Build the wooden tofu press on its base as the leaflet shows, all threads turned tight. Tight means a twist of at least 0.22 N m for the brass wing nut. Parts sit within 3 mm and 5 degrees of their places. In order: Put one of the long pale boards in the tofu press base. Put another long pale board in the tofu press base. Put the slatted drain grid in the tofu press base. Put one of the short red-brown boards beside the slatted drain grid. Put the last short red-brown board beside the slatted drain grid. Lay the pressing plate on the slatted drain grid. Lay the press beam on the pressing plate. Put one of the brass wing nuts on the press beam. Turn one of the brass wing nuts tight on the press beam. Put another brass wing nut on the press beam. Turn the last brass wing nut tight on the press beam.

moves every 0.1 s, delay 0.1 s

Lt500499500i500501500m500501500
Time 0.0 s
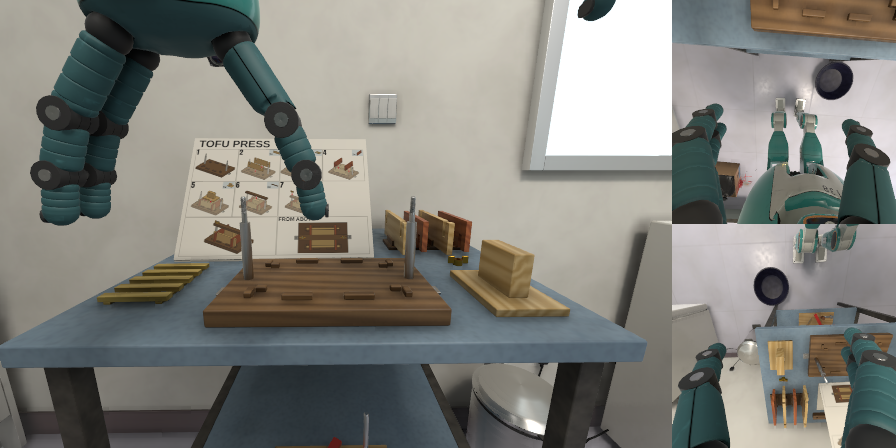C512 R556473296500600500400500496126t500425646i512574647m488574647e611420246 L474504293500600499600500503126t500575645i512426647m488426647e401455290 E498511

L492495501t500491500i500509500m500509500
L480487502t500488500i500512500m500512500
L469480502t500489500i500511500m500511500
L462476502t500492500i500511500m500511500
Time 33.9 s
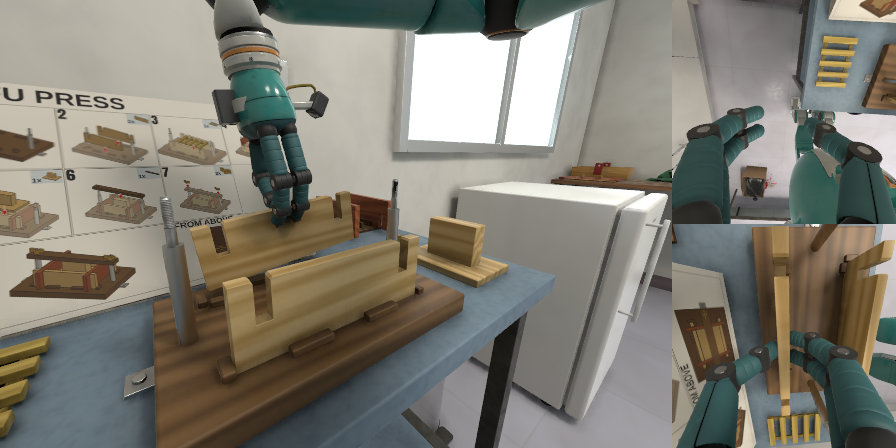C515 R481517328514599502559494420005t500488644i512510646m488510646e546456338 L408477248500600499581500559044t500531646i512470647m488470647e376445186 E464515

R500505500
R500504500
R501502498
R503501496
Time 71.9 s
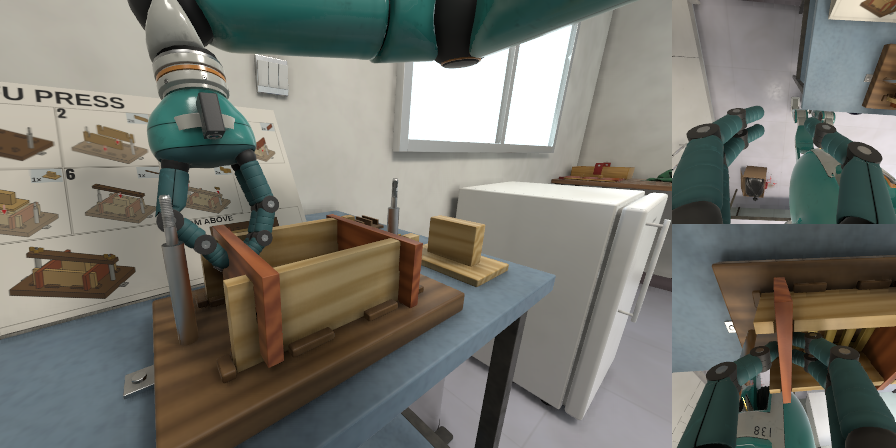C515 R472524311520596480580495559005t500489644i512511646m488511646e533464337 L408477247500600499581500559044t500531646i512470647m488470647e376445185 E464515

R500504500
R500501500501500500500
hold
hold
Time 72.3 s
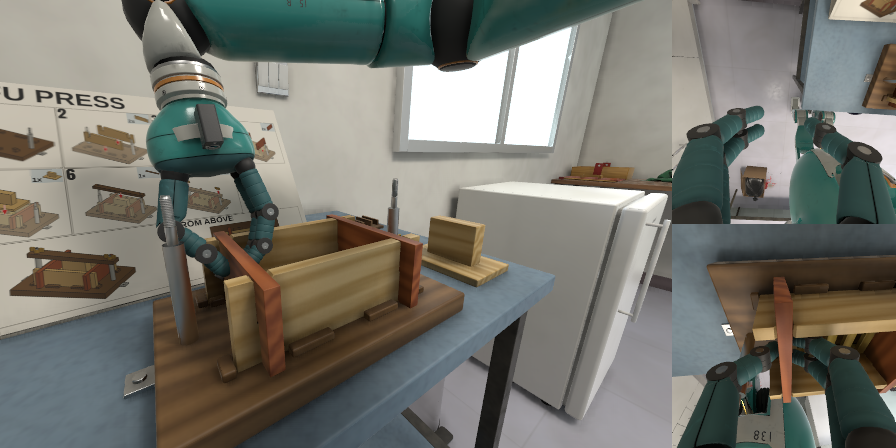C515 R472525311522596481580494560005t500489644i512511646m488511646e532464337 L408477247500600499581500559044t500531646i512470647m488470647e376445185 E464515

Rt500520490i500482491m500482492
Rt500501500i500499500m500499500
Rt500499500i500501500m500501500
Rt500497500i500502500m500502500
Rt500497499i500503499m500503499
Rt500493500i500507500m500507500
Rt500492501m500507500
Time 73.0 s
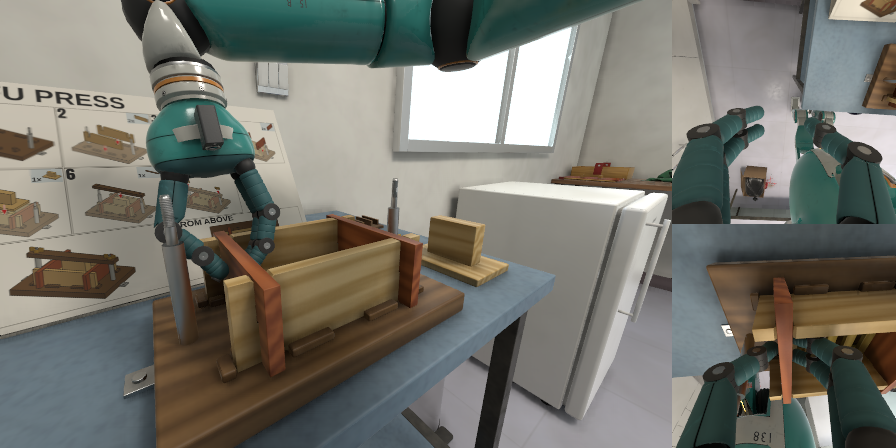C515 R472525311522596481580494560011t500485644i512514646m488514646e532464337 L408477247500600499581500559044t500531646i512470647m488470647e376445185 E464515

Rt500495501
hold
Ri500501500
R500491500t500491500i500509500m500509500
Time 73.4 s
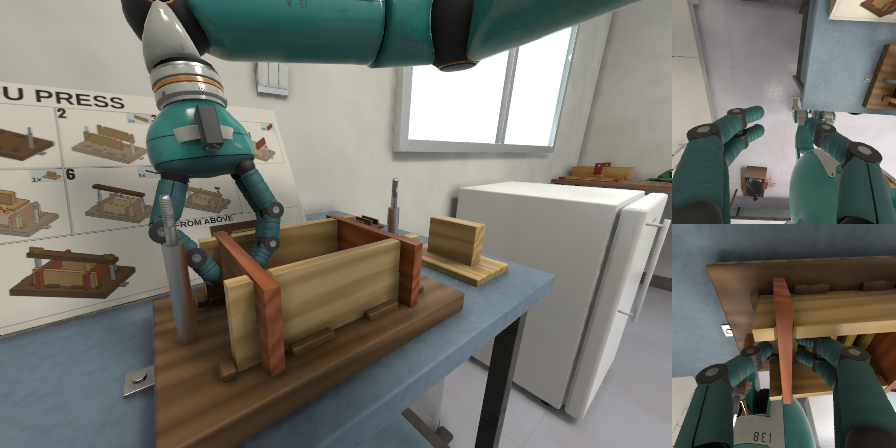C515 R472525311522596481580494560024t500479645i512520646m488520646e532464337 L408477247500600499581500559044t500531646i512470647m488470647e376445185 E464515

R501475501t500490500i500510500m500509500
R508462505
R519458510e520475500
R530461517499500501500
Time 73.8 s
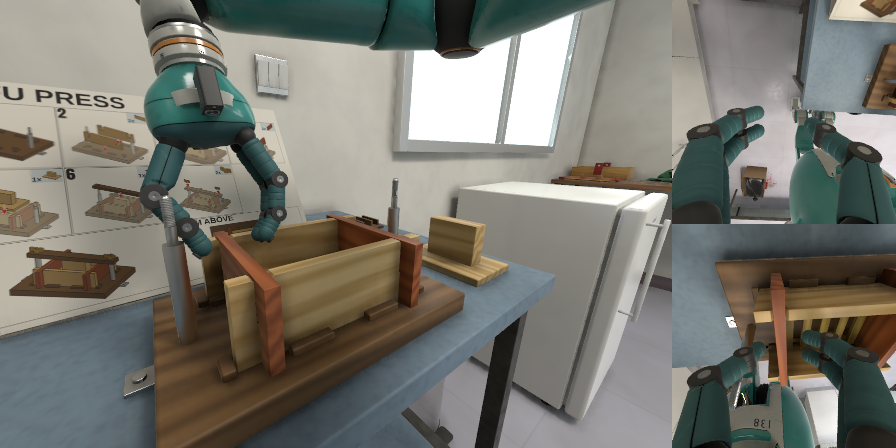C515 R473516312521596482580494559041t500470645i512529646m488528646e534459337 L408477247500600499581500559044t500531646i512470647m488470647e376445185 E464515

R538468522m500501500
R542474524
R543476525499500500500
R544480526499500501500
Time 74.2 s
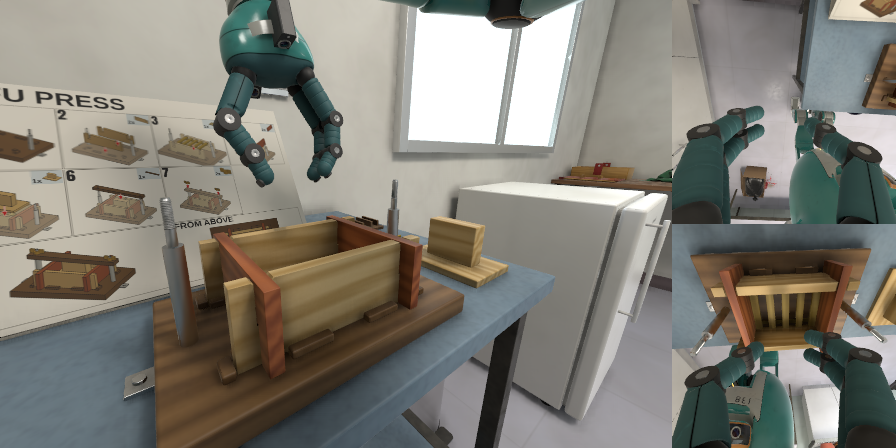C515 R491500322520596481580495559044t500469645i512530646m488530646e555451336 L408477247500600499581500559044t500531646i512470647m488470647e376445185 E464515

R546486527
R548493527500501500500
R548501528500501501500e542496486
R547509527e541497484
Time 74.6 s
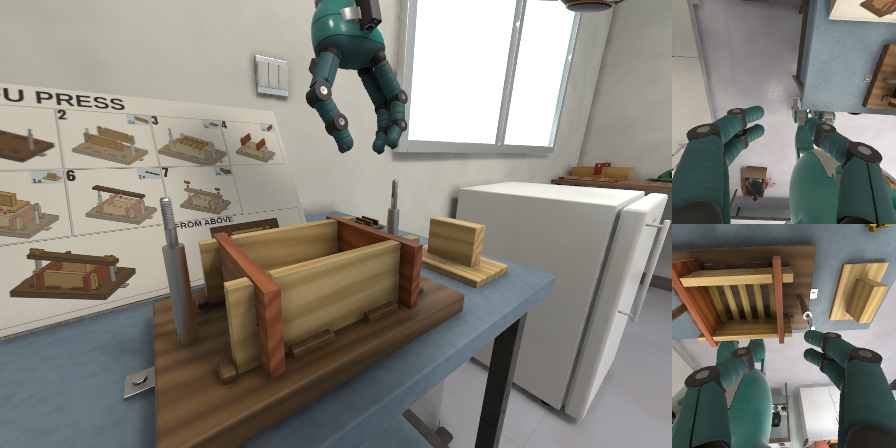C515 R508495332518596480581497559044t500469645i512530646m488530646e570450333 L408477247500600499581500559044t500531646i512470647m488470647e376445185 E464515

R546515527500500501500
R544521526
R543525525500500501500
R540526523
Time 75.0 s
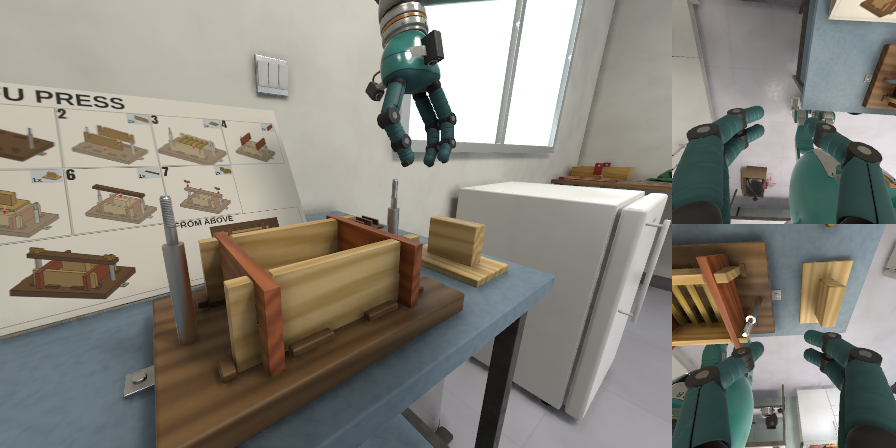C515 R528501344517596479581499559044t500469645i512530646m488530646e587449326 L408477247500600499581500559044t500531646i512470647m488470647e376445185 E464515

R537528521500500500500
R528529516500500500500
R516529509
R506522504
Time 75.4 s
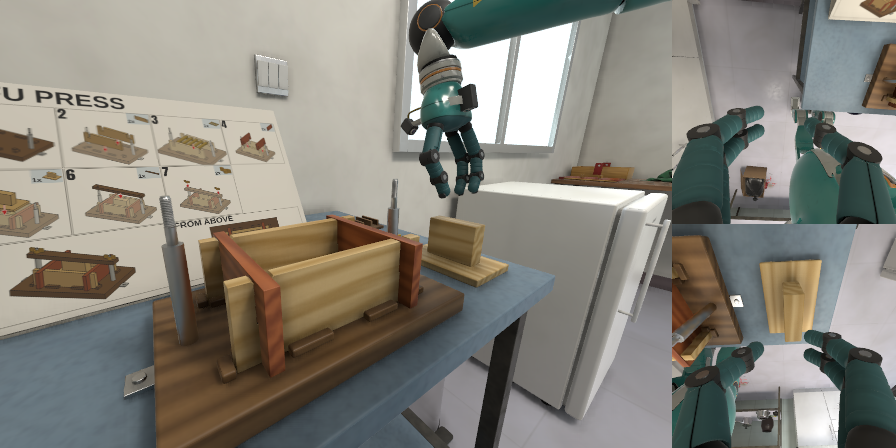C515 R544513352515596479581500558044t500469645i512530646m488530646e595451322 L408477247500600499581500559044t500531646i512470647m488470647e376445185 E464515

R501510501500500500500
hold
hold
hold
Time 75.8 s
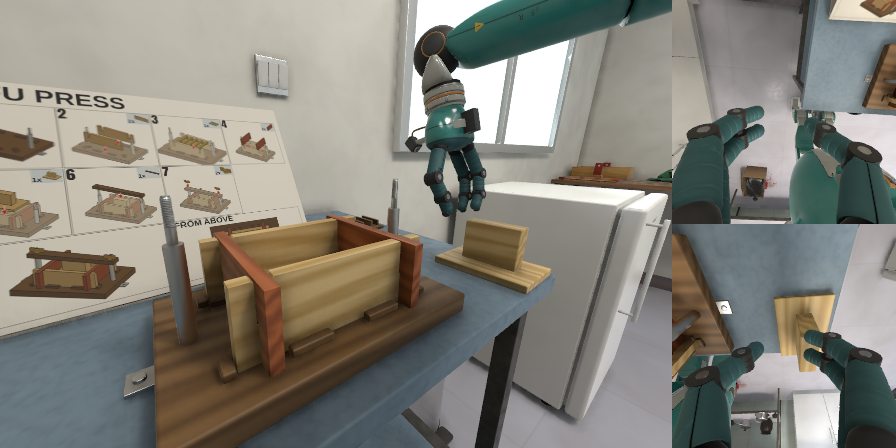C515 R545519353515596479581500558044t500469645i512530646m488530646e595452322 L408477247500600499581500559044t500531646i512470647m488470647e376445185 E464515

R514498498500499500500
R526497495501498500500
R521498496
R507499498
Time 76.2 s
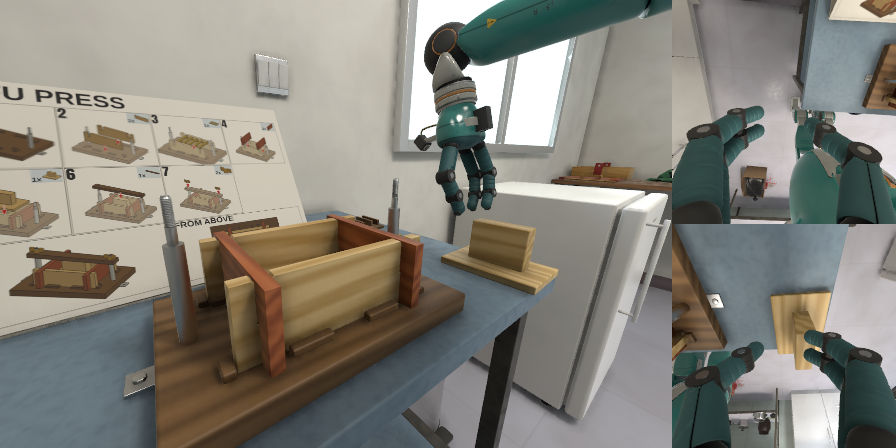C515 R551518352516597480580499559044t500469645i512530646m488530646e599450318 L408477247500600499581500559044t500531646i512470647m488470647e377445185 E464515

hold
hold
R511500496499500501500
R522501493499499501500
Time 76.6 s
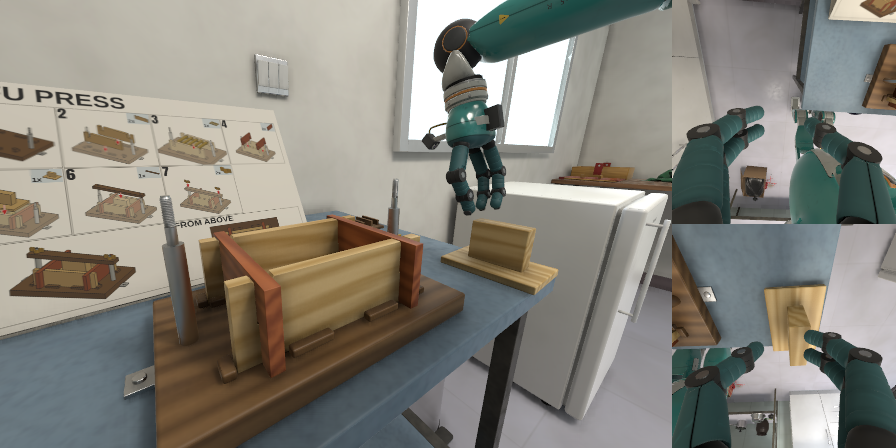C515 R553518352516597480580499560044t500469645i512530646m488530646e600449317 L408477247500600499581500559044t500531646i512470647m488470647e377445185 E464515

R523504493
R517508494
R509513497
R503518499
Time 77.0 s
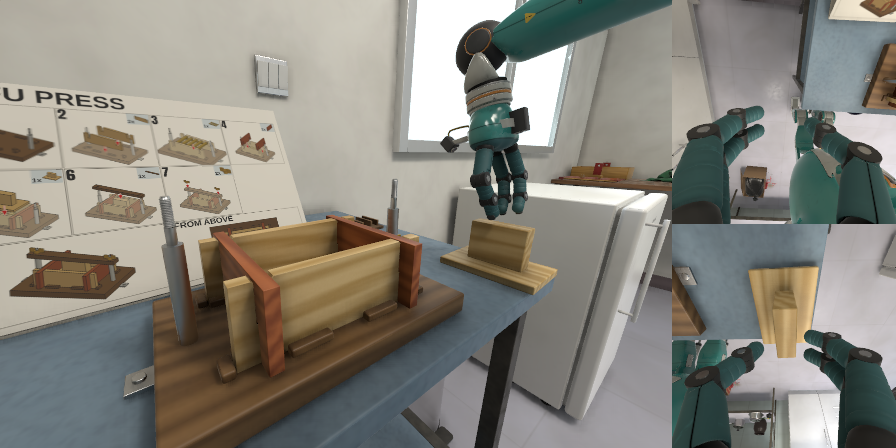C515 R561520349515597479580501560044t500469645i512530646m488530646e605447312 L408477247500600499581500559044t500531646i512470647m488470647e376445185 E464515

R500520500
R500518500
R500511500
hold
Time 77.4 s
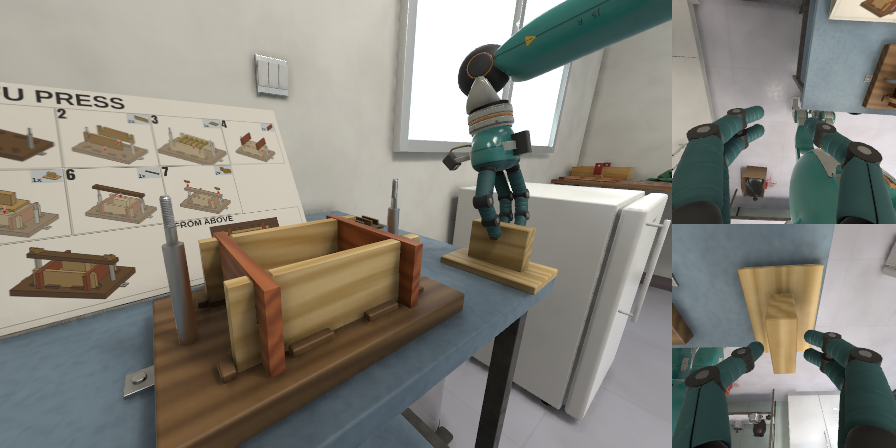C515 R562527349515597479580501561044t500469645i512530646m488530646e604448313 L408477247500600499581500559044t500531646i512470647m488470647e376445185 E464515

hold
Rt500503500i500496500m500496500
Rt500511500i500488500m500488500
hold
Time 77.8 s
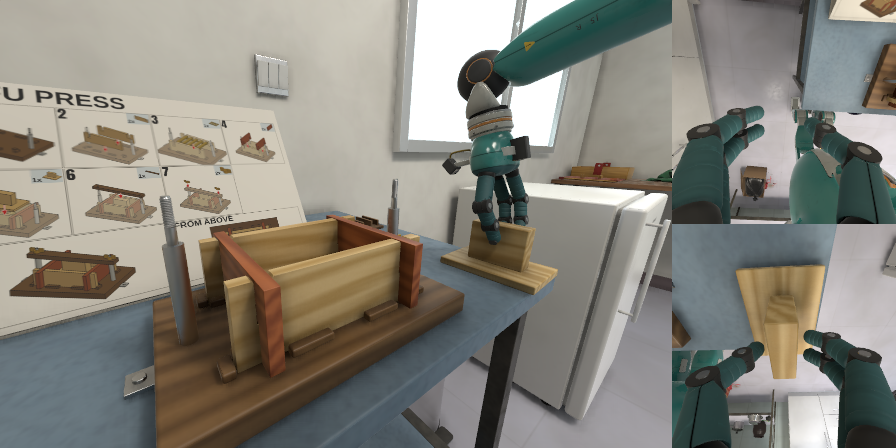C515 R562528349515597479580501560040t500470645i512528646m488528646e604448313 L408477247500600499581500559044t500531646i512470647m488470647e376445185 E464515

Rt500511500i500488500m500488500
Rt500503499i500498499m500498499
Rt500518492i500487494m500487494
Rt500533481i500475488m500475488
Rt500539475i500468484m500468484
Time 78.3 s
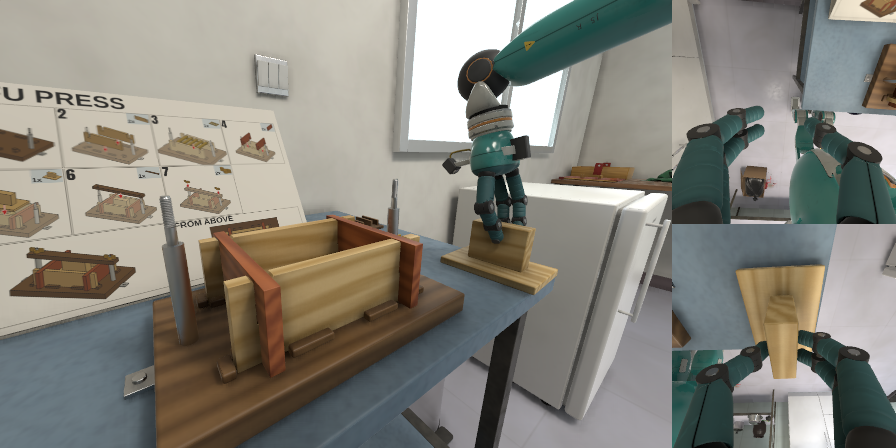C515 R562528349515597479580501560023t500479645i512520646m488519646e604448313 L408477247500600499581500559044t500531646i512470647m488470647e376445185 E464515

hold
Rt500538476i500467484m500467484
hold
hold
R499486500500501500500
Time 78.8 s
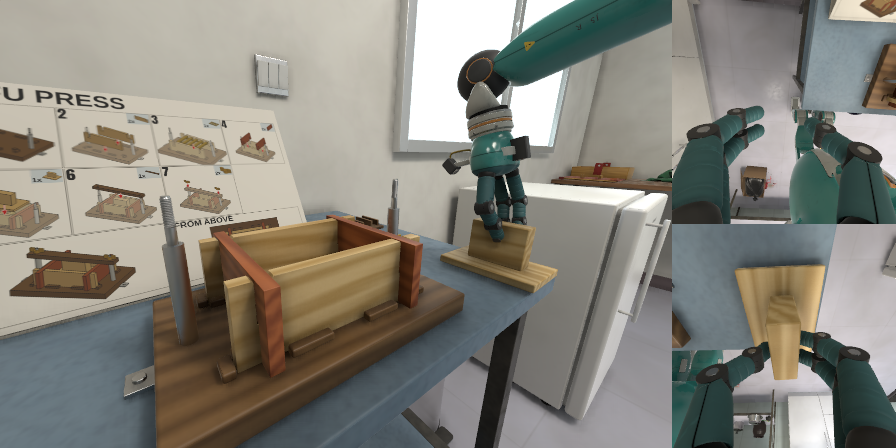C515 R562528349515597479580500560021t500481644i512519646m488519646e604448313 L408477247500600499581500559044t500531646i512470647m488470647e376445185 E464515

R496471499500502500500
R489462495500507500500
R480459491500513500500
R472459488500518500500
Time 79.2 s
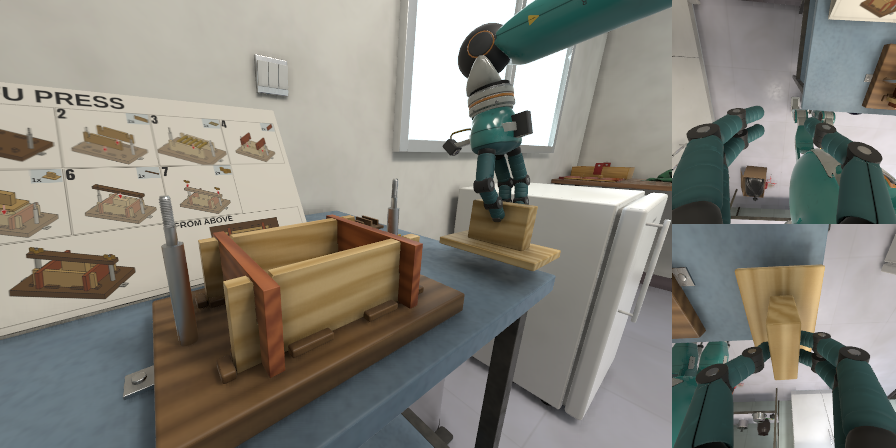C515 R559518348514597479583500556021t500481644i512519646m488519646e605446311 L408477247500600499581500559044t500531646i512470647m488470647e376445185 E464515

R466460486499521500500
R464461485499523500500
R464461485500524500500
R463464483500524499500
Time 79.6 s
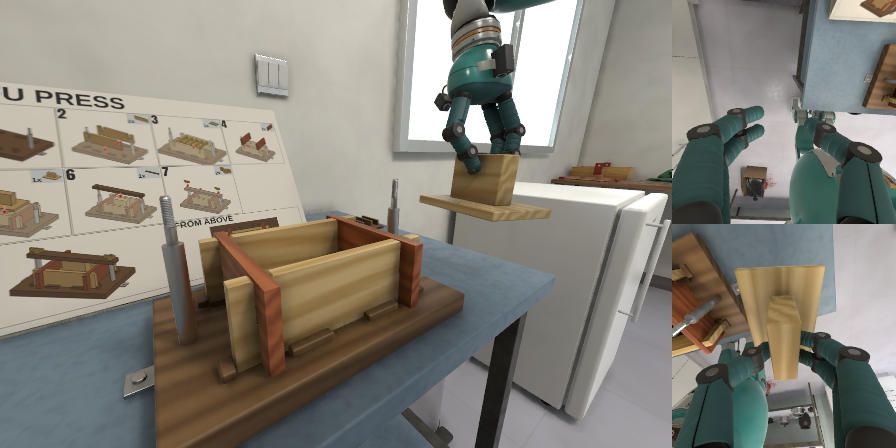C515 R546501342507597475596500529021t500481644i512519646m488519646e602446314 L408477247500600499581500559044t500531646i512470647m488470647e376445185 E464515

R460466482499526499500e484497513
R457471482499528500500
R455475481500529500500
R454484479499531500500
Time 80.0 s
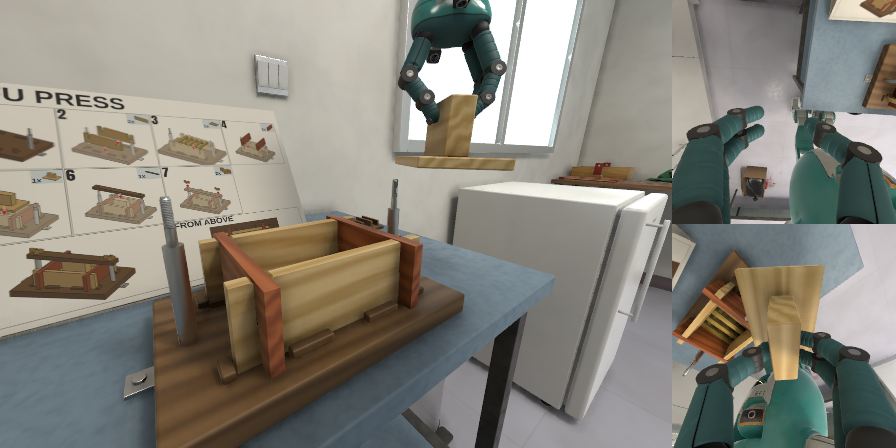C515 R528486335498597474600500492021t500481644i512519646m488519646e596445319 L408477247500600499581500559044t500531646i512470647m488470647e376445185 E464515

R451491478499532500500
R450499478500532500500
R451506479500532500500
R458515481499529500500e477500511
